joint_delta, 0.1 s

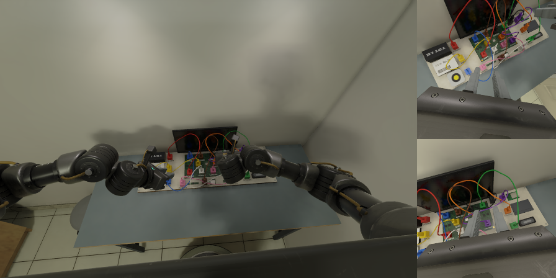R joints 37 23 -67 110 -44 -95 113, 527 -133 206, 72 -16 -67, -12 -99 10, 29. L joints 54 41 -82 127 -52 -50 107, 442 126 223, 45 -38 -81, -65 -76 0, 29. Torso joints 917. Base. Head -5 52. Camera 125 -7 826, 61 -5 -79, -9 -100 0

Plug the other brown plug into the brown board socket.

R403522645558511516363500 L499501500499501500498500 B500500500
